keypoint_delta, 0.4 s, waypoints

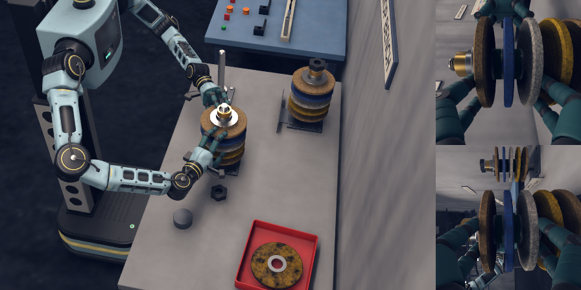R 28 1134 1081, 52 5 85, -3 100 -4, 69, tips 19 -41 130, 19 43 131, -19 43 131, -19 -42 131. L 38 1134 1212, 39 6 -92, -2 100 5, 69, tips 18 42 131, 19 -43 131, -19 -43 131, -19 42 131. Base. Camera 1291, 2 73 69, 100 -2 0

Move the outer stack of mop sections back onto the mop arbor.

R500499500500492500499511499t500495500i500506500m500505500r500495500 L500500500500508500500491500t500505500i500495500m500495500r500505500 B500500500
